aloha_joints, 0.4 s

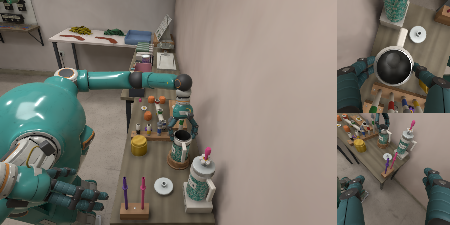R joints -28 59 122 142 -46 92 -97, 201 -360 305, 70 26 -67, 53 -81 25, 126, tips 0 -75 146, 12 74 147, -12 74 147. L joints 110 27 -51 69 -93 93 -113, 559 -86 161, 1 -32 -95, -100 -4 0, 76, tips 0 48 145, 12 -45 146, -12 -46 146. Torso joints 401. Base. Camera 293 -660 718, 26 78 -57, 96 -25 9
[1.928, 0.466, -0.891, 1.197, -1.620, 1.629, -1.978, 0.60, 0.000, 0.048, 0.145, 0.012, -0.045, 0.146, -0.012, -0.046, 0.146, -0.492, 1.031, 2.123, 2.481, -0.810, 1.605, -1.686, 1.00, 0.000, -0.075, 0.146, 0.012, 0.074, 0.147, -0.012, 0.074, 0.147, 0.401, 0.000, 0.000, 0.000]

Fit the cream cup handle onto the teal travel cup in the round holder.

[1.900, 0.456, -0.913, 1.196, -1.637, 1.612, -1.983, 0.48, 0.000, 0.013, 0.138, 0.012, -0.017, 0.142, -0.012, -0.017, 0.142, -0.494, 1.034, 2.119, 2.479, -0.814, 1.602, -1.686, 1.00, 0.000, -0.075, 0.146, 0.012, 0.074, 0.147, -0.012, 0.074, 0.147, 0.401, 0.000, 0.000, 0.000]
